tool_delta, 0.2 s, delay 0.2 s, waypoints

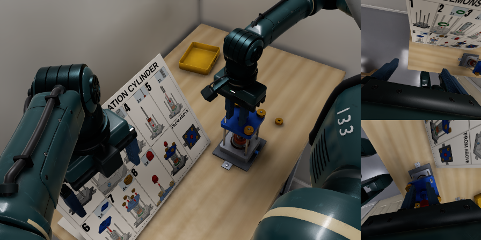R 95 626 537, 0 100 0, -74 0 67, 26. L -150 478 282, 0 100 0, 64 0 77, 110. Base. Camera 794, -5 76 65, 100 6 0

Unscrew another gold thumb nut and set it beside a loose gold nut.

R492466501500500553505 L500500500 B500500500
